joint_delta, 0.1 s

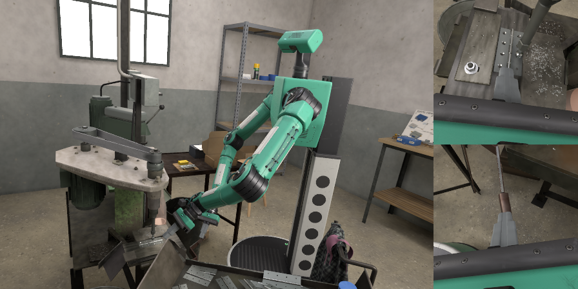R joints 41 3 -116 55 -26 -5 -97, 434 140 0, 21 67 -71, 96 -29 1, 0. L joints 37 43 -89 87 -8 -70 -60, 567 354 126, 65 43 -63, 56 -83 2, 0. Torso joints 652. Base. Camera 325 1344 836, 6 -96 -27, -99 -9 9

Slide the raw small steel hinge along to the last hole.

R481485513457490522496500 L501499500498502502499500 T499 B500500500
